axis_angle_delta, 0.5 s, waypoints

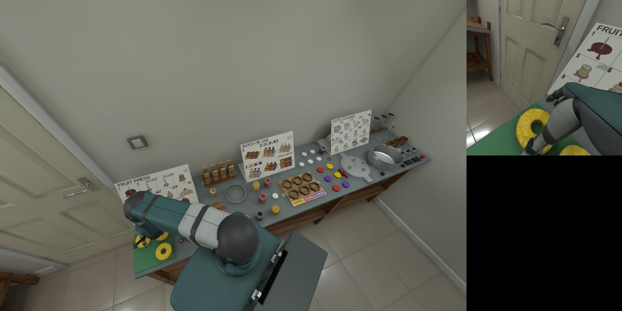R 596 185 54, 8 38 -92, 98 -20 0, 72, tips 15 -12 123, 15 105 124, 7 44 74. Base. Head -53 49. Camera -13 111 1125, 40 -53 -75, -80 -60 0

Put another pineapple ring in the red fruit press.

position: -0.1 0.0 -3.0; rotation: -0.12 -0.99 0.08 0.4; gripper: 7.1; thumb: 0.0 0.0 0.0; index: 0.0 0.0 0.0; middle: 0.0 0.0 -0.1
base: 0.0 0.0 0.0
head: 0.1 0.0
